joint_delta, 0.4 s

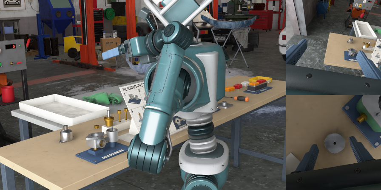R joints 95 115 -125 63 -80 44 7, 109 -799 55, 15 -26 -95, -86 -51 1, 70. L joints 9 66 93 143 -50 99 28, 188 294 512, 84 -46 -29, -49 -87 -6, 110. Torso joints 488. Base. Camera -119 1342 659, 22 -94 -24, -97 -22 -2

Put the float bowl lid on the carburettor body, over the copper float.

R514492470488511486494500 L500500500501500500500500 B500500500
